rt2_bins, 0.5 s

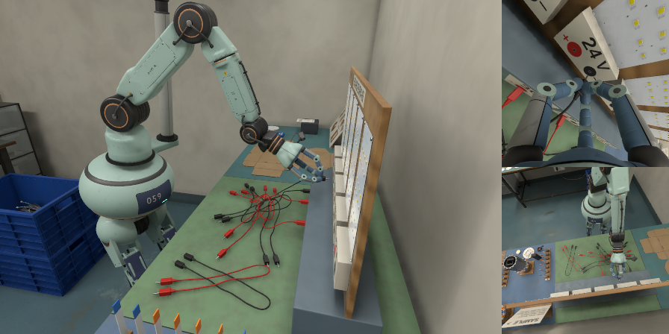R 579 241 173, 84 21 -50, 45 -78 43, 3, tips 0 -13 146, 2 1 141, -11 7 147. Base. Camera 860 -543 556, -52 75 -40, 82 57 -1

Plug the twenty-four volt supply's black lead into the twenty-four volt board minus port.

0 129 129 128 128 129 128 238 128 128 128 130 129 130 128 128 128 128 128 128
